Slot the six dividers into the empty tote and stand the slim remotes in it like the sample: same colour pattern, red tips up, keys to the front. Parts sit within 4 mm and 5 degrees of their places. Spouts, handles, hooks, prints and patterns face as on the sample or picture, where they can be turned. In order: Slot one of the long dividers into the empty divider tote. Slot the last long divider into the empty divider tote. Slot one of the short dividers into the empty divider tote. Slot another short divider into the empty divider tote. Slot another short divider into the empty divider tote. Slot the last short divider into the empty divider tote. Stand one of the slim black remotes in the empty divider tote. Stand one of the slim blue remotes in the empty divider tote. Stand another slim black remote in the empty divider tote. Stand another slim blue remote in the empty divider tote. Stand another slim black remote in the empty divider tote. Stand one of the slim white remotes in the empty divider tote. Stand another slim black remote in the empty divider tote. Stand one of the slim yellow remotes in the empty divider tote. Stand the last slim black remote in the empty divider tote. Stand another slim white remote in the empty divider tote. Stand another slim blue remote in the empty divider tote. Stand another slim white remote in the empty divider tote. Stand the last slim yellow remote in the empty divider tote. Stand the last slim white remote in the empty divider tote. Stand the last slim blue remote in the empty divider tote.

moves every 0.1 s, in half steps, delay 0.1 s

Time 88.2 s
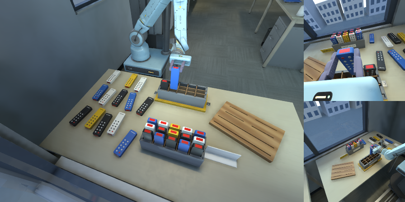C549 R519599387468510406405501532039e527531485

hold
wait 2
R500502503500500503500
R500506503501502504500
R500514503501502504500
R500526500
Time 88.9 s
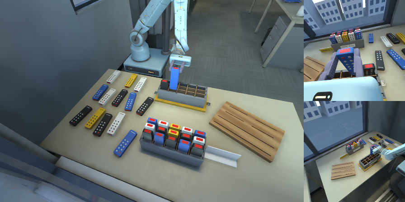C549 R519600387467511406406499533039e528531485

R500540500e530528488
R500552500e537536484
R500556500e538540479
R500560500
R501556501
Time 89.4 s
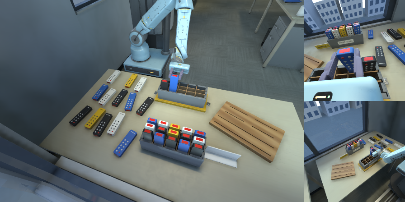C549 R519613387467510406406498533039e536539481

R500546500501500501500
R499534499
R500520500
R501510501
hold
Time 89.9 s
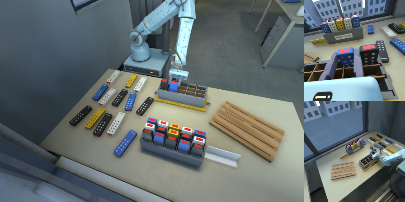C549 R519622387467511406406497533039e542547477

R500502500
hold
hold
R500500500500500500500
hold
hold
hold
R500500500500500500512
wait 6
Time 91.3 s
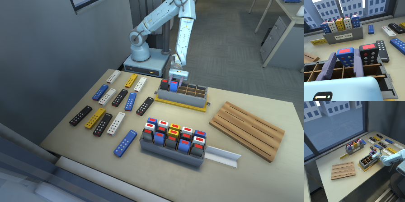C549 R519622388467510406406498533049e542547477

hold
R500498500
R500494500
R501482501
R503462503
R501450504501498499500
